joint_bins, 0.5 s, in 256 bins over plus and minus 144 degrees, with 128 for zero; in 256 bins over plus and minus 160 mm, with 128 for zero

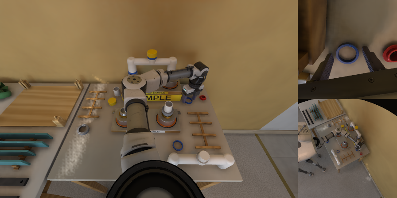R joints -22 86 96 80 -87 -84 92, 801 -181 816, 0 1 -100, 50 -87 -1, 66. Torso joints 631. Base. Camera 248 9 1420, 66 8 -75, 11 -99 0

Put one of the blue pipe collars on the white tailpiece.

128 130 128 128 127 128 128 104 127 128 128 128
